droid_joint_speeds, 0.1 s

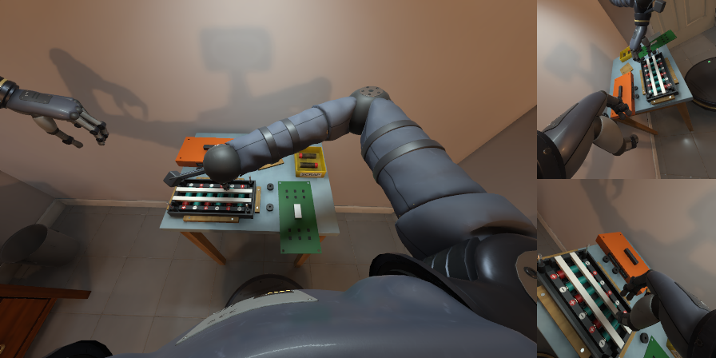R joints 86 15 -97 116 46 -89 98, 455 40 108, 0 0 -100, 99 10 0, 28, tips 15 25 125, 24 68 126, 7 68 126, -10 40 65, -21 39 58. L joints 85 53 -68 61 115 -95 -73, 578 360 232, 0 -1 -100, -8 100 -1, 38, tips 15 -21 124, 23 -73 126, 6 -73 125, -10 -40 66, -21 -39 60. Torso joints 702. Base. Head -14 55. Camera 120 -16 563, 56 -14 -82, -24 -97 0

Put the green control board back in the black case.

[0.13, 1.18, -0.24, 0.88, -0.05, 0.99, -1.16, 0.71, 0.000, 0.000, 0.000, 0.000, 0.000, 0.000, 0.000, 0.000, 0.000, 0.000, 0.000, 0.000, 0.000, 0.000, 0.000, -0.03, 0.02, 0.00, 0.00, 0.01, 0.01, -0.02, 0.60, 0.000, 0.000, 0.000, 0.000, 0.000, 0.000, 0.000, 0.000, 0.000, 0.000, 0.000, 0.000, 0.000, 0.000, 0.000, 0.011, 0.000, 0.000, 0.00, 0.00, 0.00]
